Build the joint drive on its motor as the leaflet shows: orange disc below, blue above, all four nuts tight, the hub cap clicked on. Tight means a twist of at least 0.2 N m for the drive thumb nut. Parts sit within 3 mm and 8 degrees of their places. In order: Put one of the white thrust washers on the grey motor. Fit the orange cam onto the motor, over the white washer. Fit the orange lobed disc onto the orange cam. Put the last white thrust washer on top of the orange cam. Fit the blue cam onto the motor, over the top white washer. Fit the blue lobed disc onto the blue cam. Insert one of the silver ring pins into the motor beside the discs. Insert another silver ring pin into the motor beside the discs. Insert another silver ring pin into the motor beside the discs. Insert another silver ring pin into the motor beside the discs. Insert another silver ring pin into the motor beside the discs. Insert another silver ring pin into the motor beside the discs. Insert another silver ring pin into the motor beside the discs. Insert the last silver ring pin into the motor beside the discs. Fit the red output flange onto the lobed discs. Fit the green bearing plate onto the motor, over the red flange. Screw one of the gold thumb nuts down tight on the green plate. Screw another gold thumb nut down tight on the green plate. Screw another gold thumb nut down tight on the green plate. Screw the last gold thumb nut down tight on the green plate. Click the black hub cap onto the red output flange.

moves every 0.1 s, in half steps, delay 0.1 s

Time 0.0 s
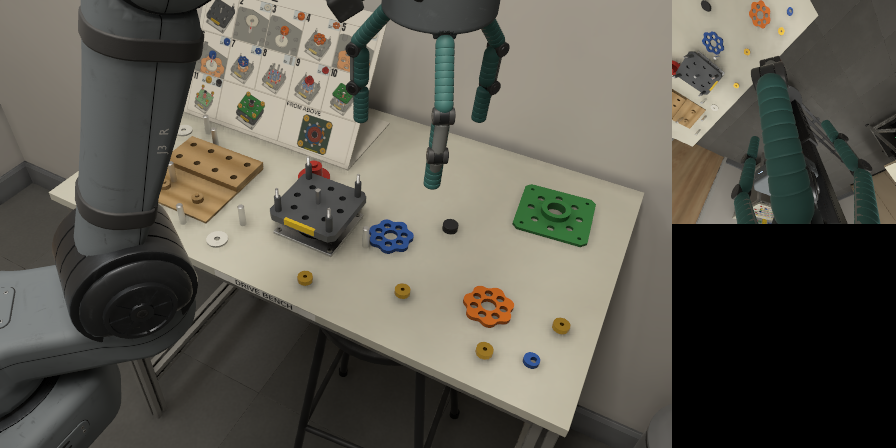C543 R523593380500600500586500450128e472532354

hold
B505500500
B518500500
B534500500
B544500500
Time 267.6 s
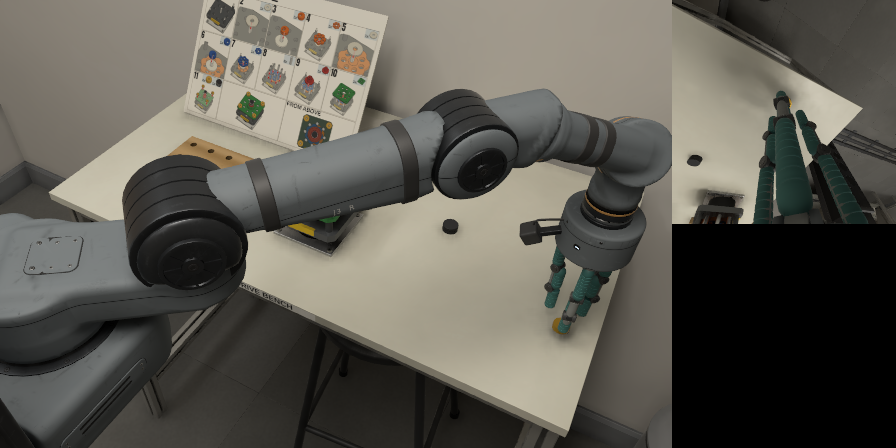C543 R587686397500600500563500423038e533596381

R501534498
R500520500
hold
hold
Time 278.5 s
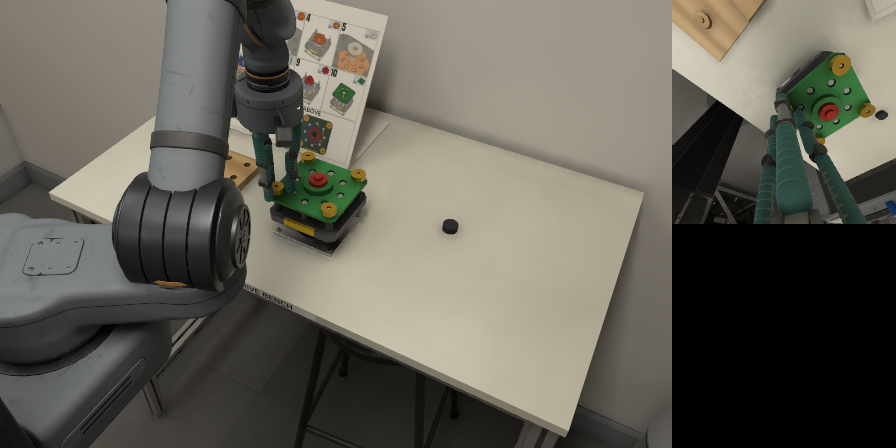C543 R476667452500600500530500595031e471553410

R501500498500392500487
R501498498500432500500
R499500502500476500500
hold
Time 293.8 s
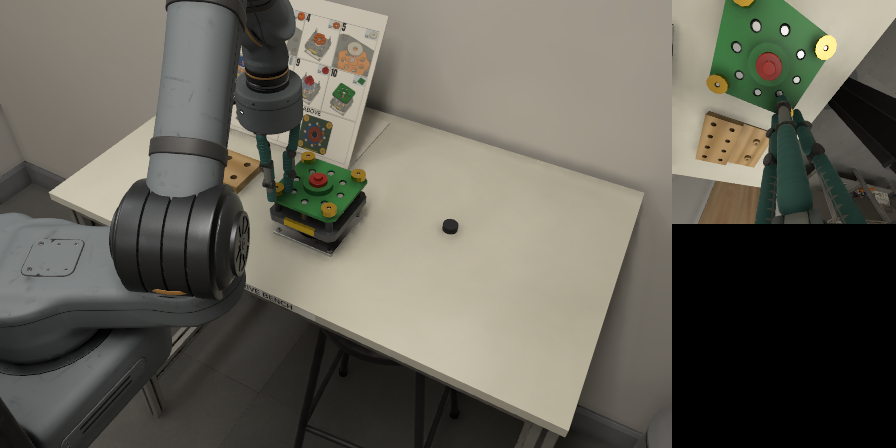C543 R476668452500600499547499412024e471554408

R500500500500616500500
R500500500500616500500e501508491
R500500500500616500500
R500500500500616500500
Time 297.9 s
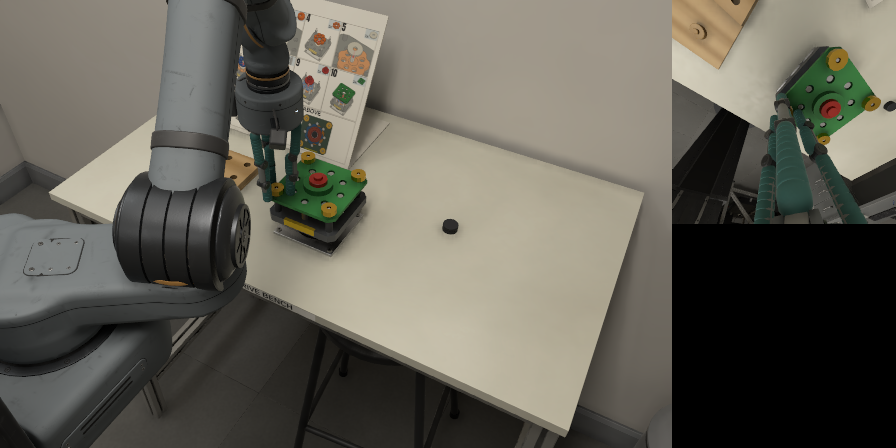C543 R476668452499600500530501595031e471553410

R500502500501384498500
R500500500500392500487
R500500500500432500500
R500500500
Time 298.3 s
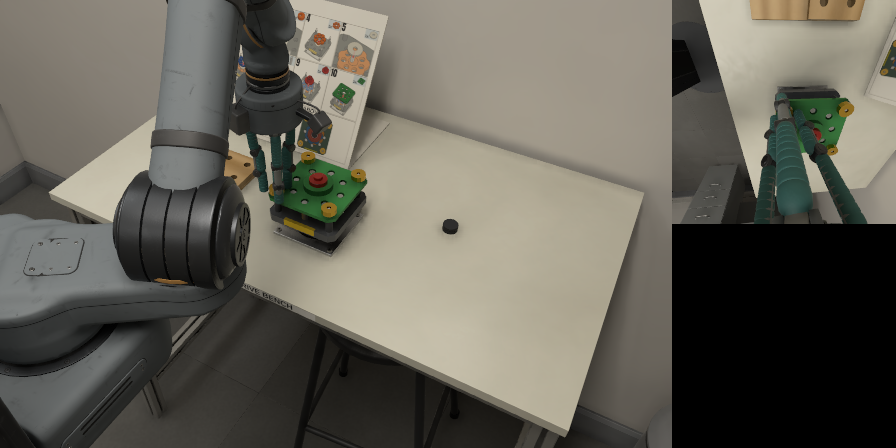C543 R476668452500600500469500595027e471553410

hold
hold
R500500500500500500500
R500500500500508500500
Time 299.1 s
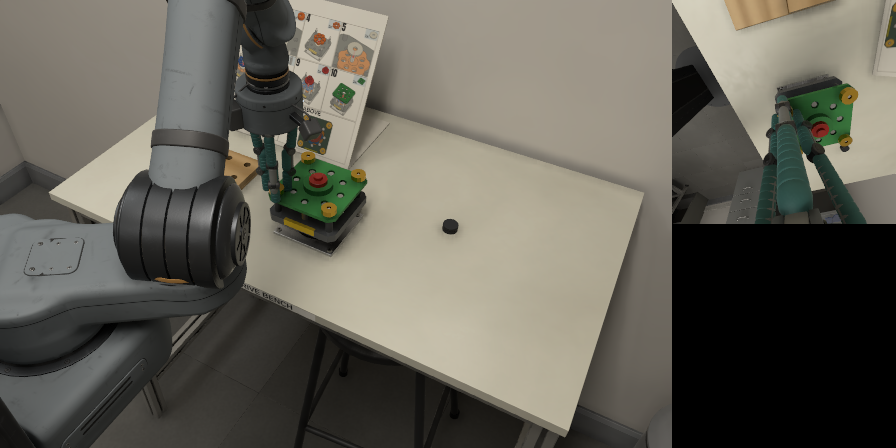C543 R476668452500600500524500597024e471553410

R500500500500616500500
R500500500500616500500
R500498500500616500500e500506496
R500498500500616500500
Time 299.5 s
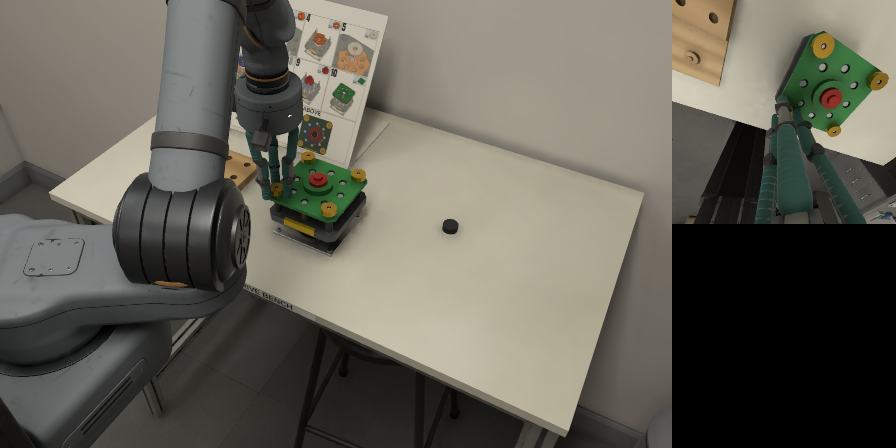C543 R476668452500600500594500534024e471553409

R500498500500616500500
R500498500500616500500
R500498500500616500500
R500498500500616500500
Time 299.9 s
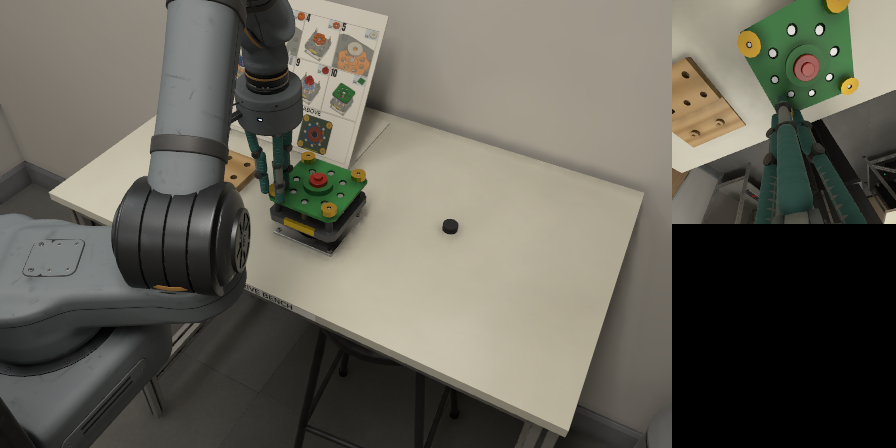C543 R476668452500600500591500459024e471554409

R500498500500616500500e500504496
R500498500500616500500
R500498500500616500500
R500498500500616500500
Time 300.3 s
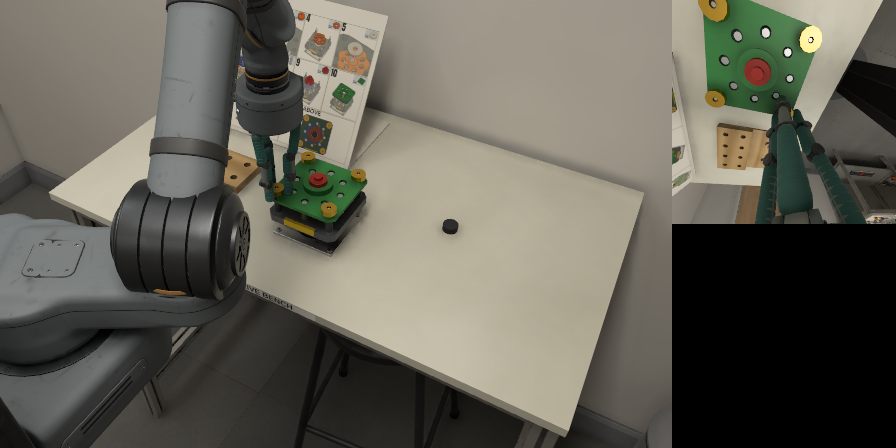C543 R476668452500600500517500401024e471554409

R500498500500616500500e501508491
R500498500500616500500
R500498500500616500500
R500498500500616500500
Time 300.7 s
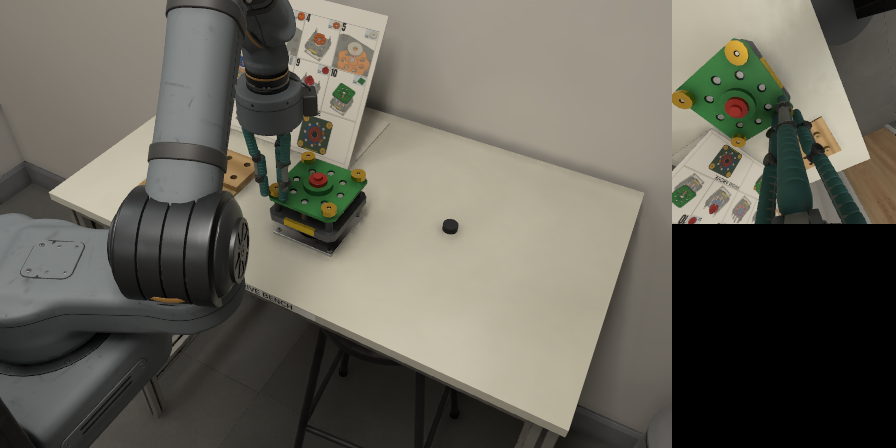C543 R476668452500600500444500417024e471556407

R500498500500616500500
R500498500500618500500
R500498500500618500500
R500498500500612500500
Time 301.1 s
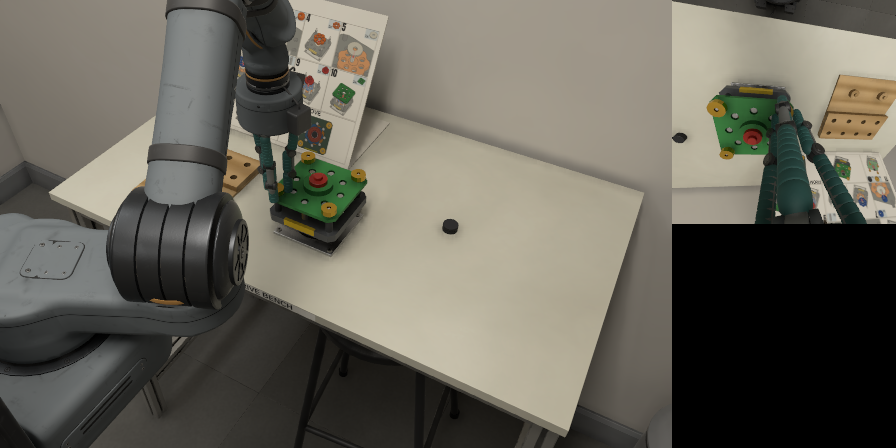C543 R476668452500600500400500497024e471556407

R500498500500574500500
hold
hold
hold
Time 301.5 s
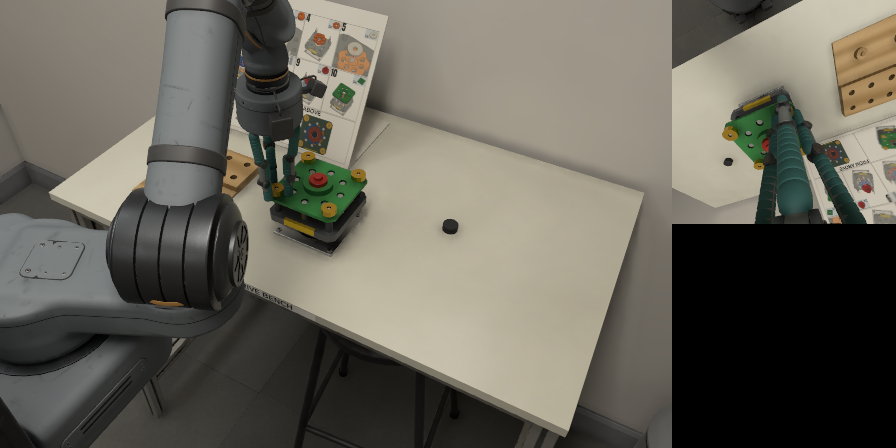C543 R476668452500600500402500518024e471556407

R500498500500504500510
hold
hold
hold
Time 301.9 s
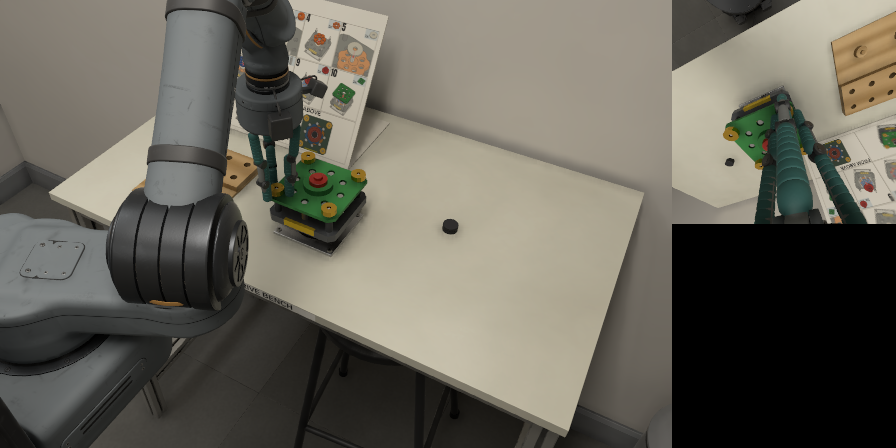C543 R476668452500600500402500520035e471556407

hold
hold
R500490500e501502491
R503468499
R519448500
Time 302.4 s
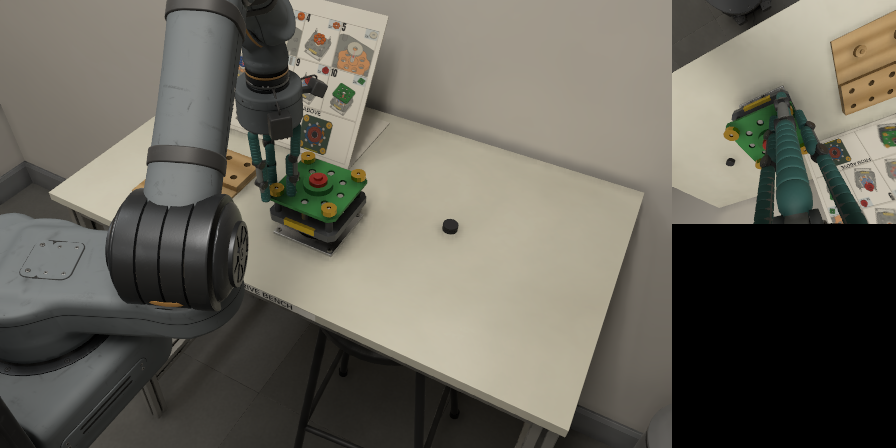C543 R476665452500600500402500520035e471555405

R546440503
R575452504500500500506
R600476506
R613500504
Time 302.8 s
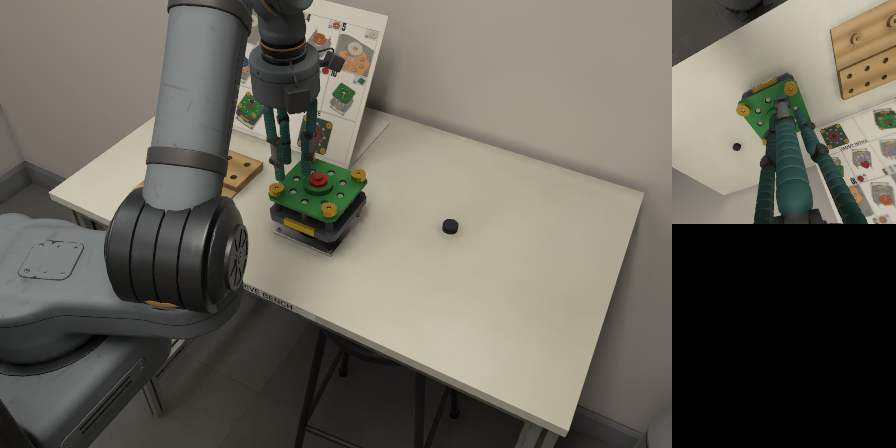C543 R488655452500600500402500520038e478552402

R614518505
R614526505
R613532504
R611534503
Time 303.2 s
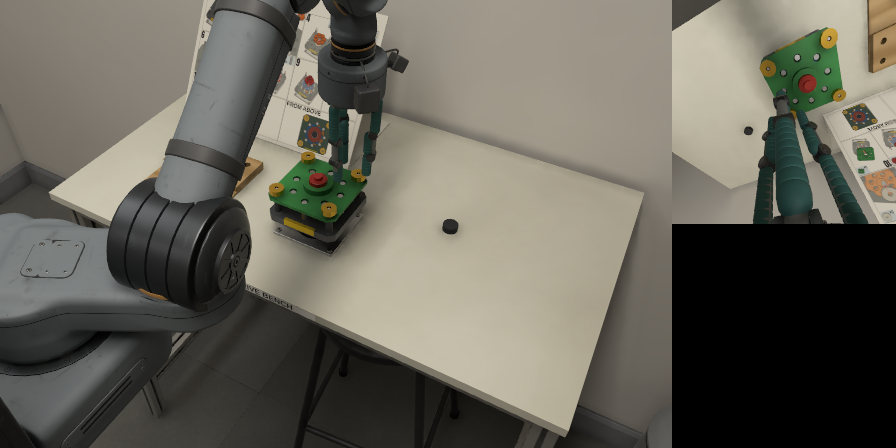C543 R513659453499600500402499520041e492560406

R610538505
R609542507
R607548506
R598554505
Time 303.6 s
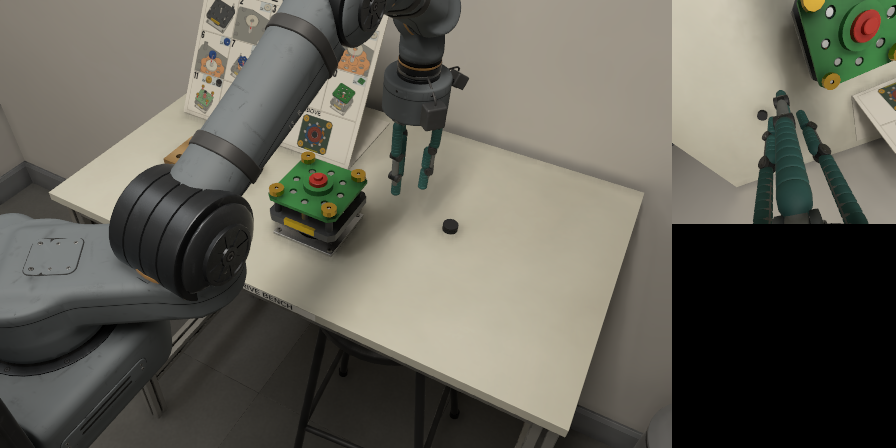C543 R536668453499600499402499520041e506573411

R581560506
R556556504
R531546503
R514530504
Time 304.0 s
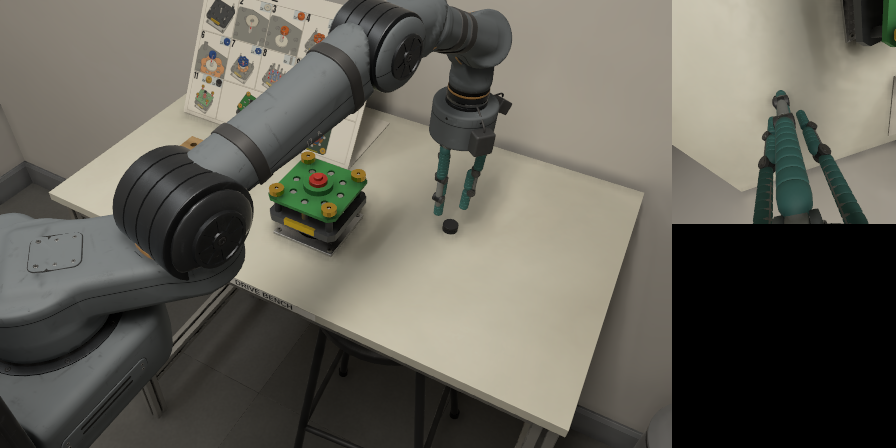C543 R552681453499600500402499520041e513587414

R503514502
Re499504497
hold
hold
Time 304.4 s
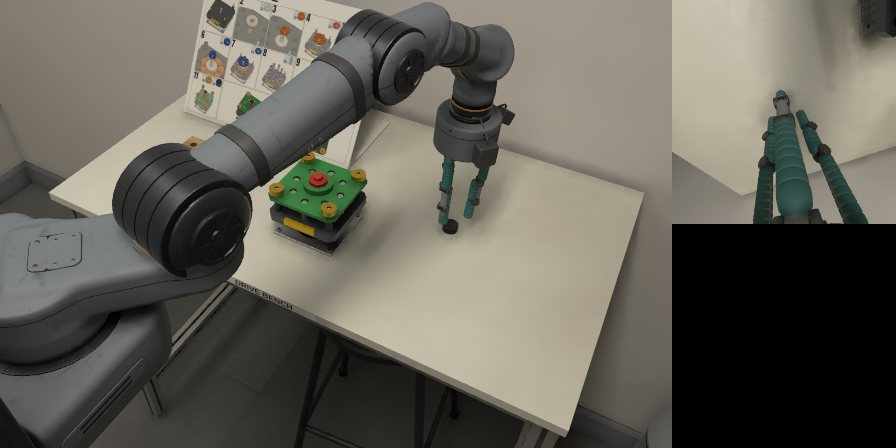C543 R552682453500600500402500520041e513588414

hold
hold
hold
R499502502
hold
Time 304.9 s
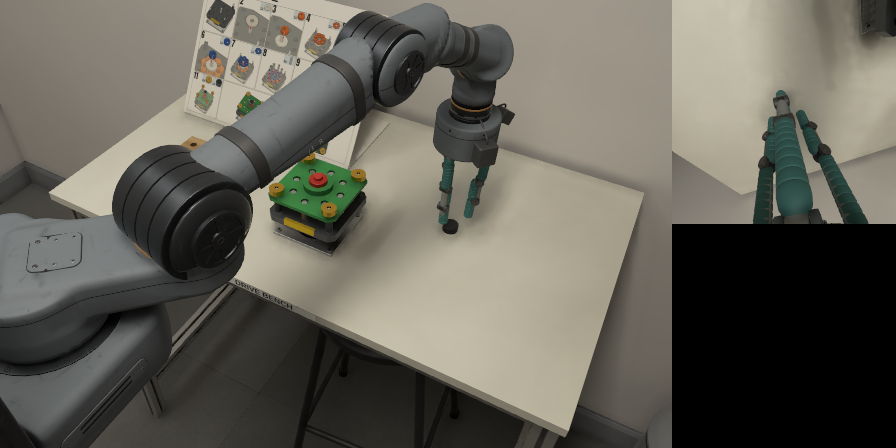C543 R552683453500600500402500520041e513588414

hold
hold
R502518497
R505536496
R504540498
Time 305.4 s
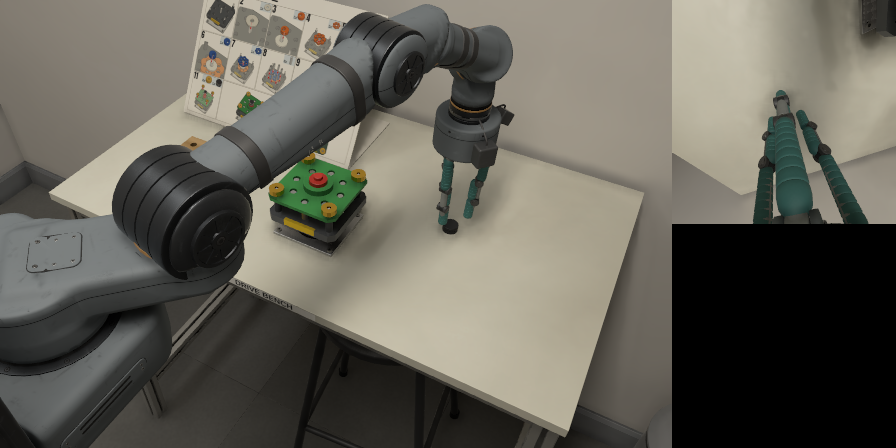C543 R553685453500600500402500520041e514591414

R502532501
R502516501
R501506498
R501500498
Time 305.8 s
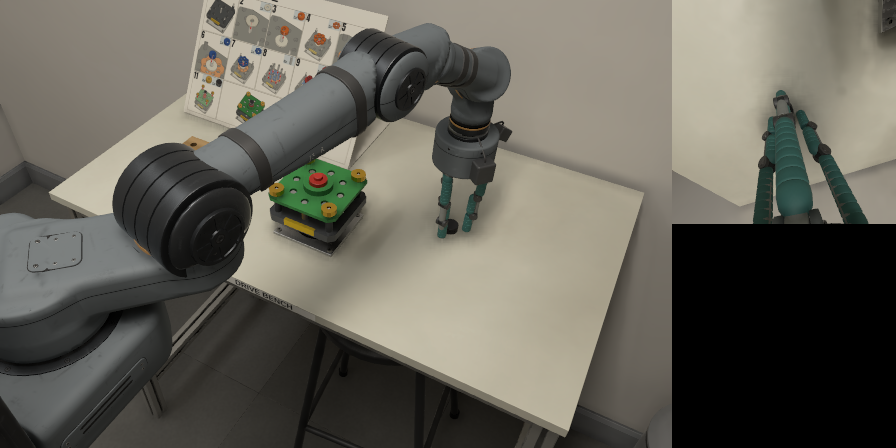C543 R553691453500600500402500520041e514594415

hold
R500498500500500500479
R500500500
hold
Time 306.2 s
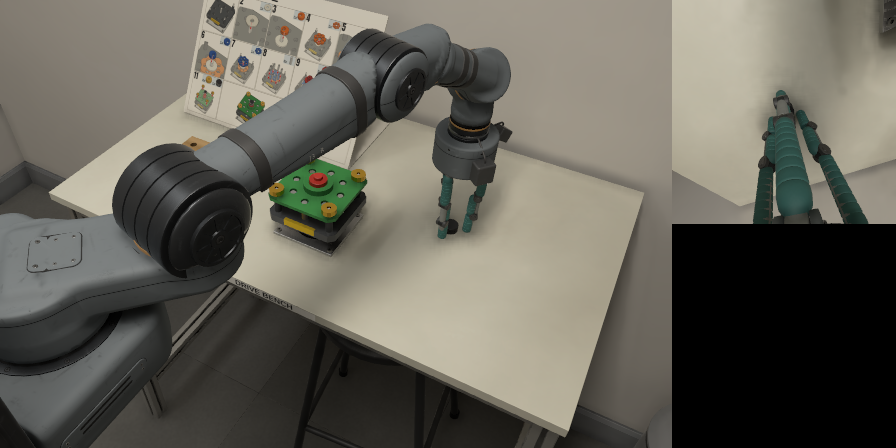C543 R553691453500600500402500520033e514594415

hold
hold
hold
hold
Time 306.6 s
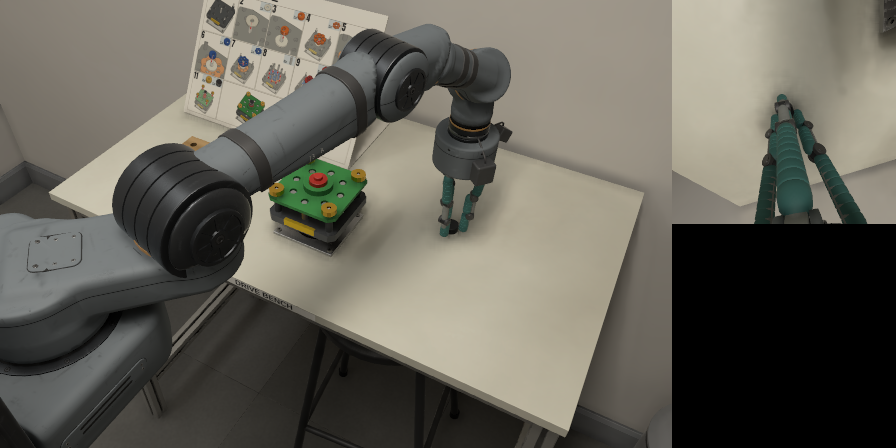C543 R553691453500600500402500520027e514594415

hold
R500496500500500500504
R497474501
R490450501
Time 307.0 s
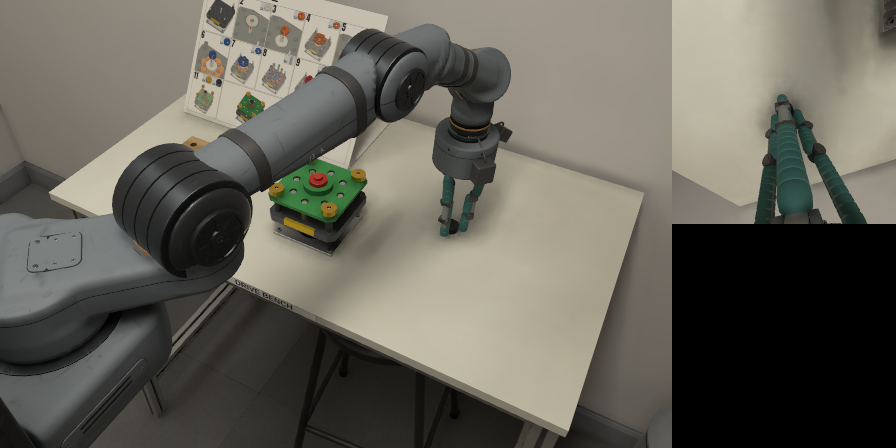C543 R553690453500600500402500520027e514592415

R471426501
R448412500e468424483
R421412502
R400424501
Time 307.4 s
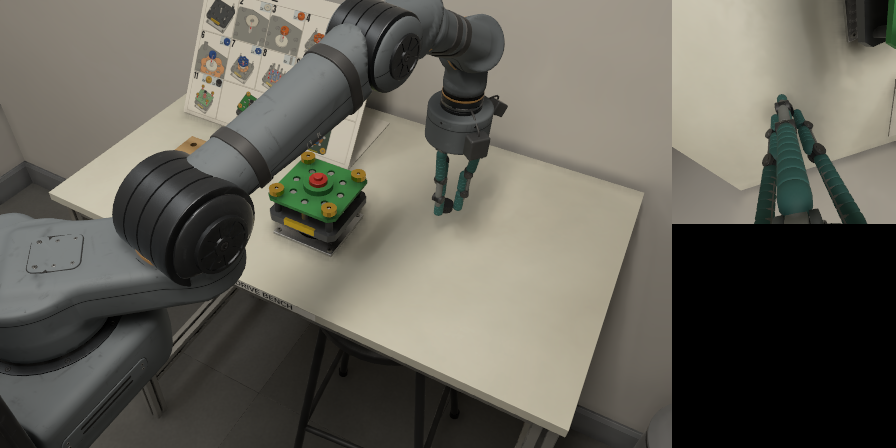C543 R545674454501600501402501520027e507576411

R385442503
R379454505
R376462505
R377470504
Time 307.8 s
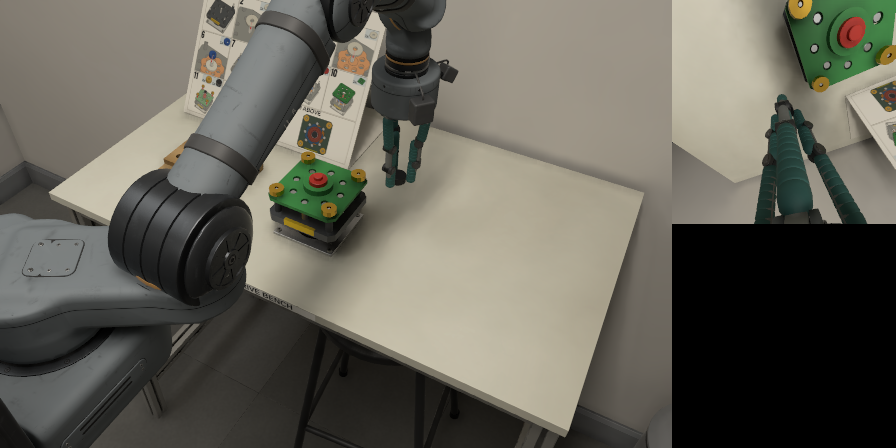C543 R518660455501600501402501520027e492561407

R382482504
R394492504
R422510503
R457522501
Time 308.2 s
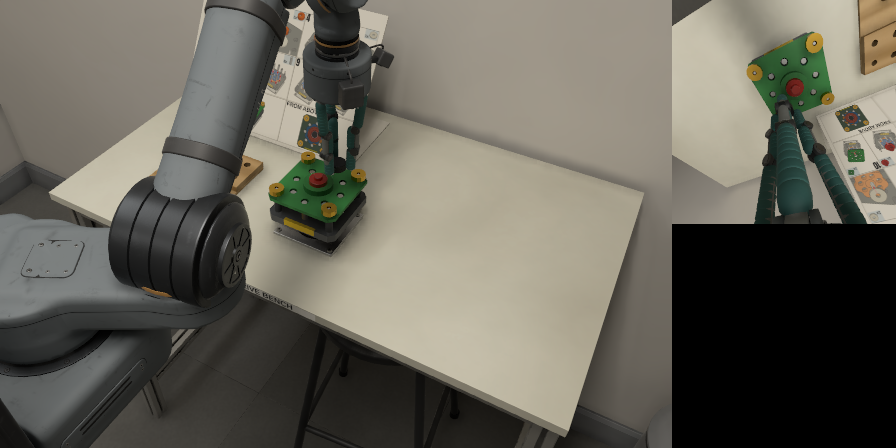C543 R497658456501600500402501520027e480555407

R483518501
hold
R498500499
hold
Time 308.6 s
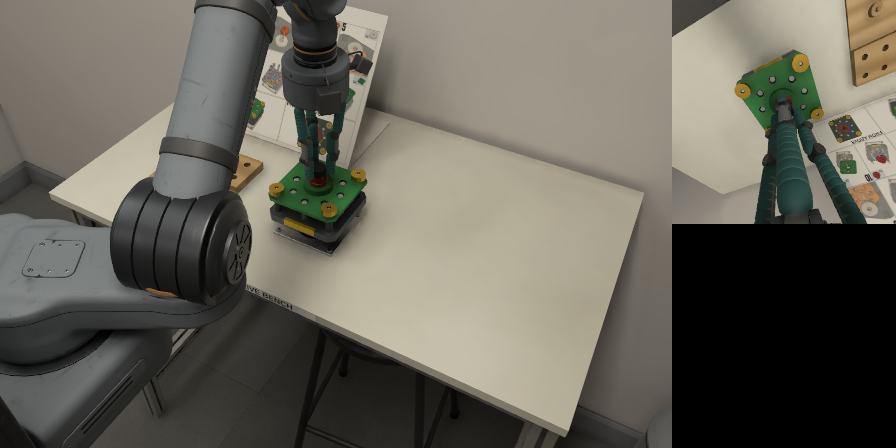C543 R494661456500600500402500520027e480556408

hold
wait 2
R502500501
hold
hold
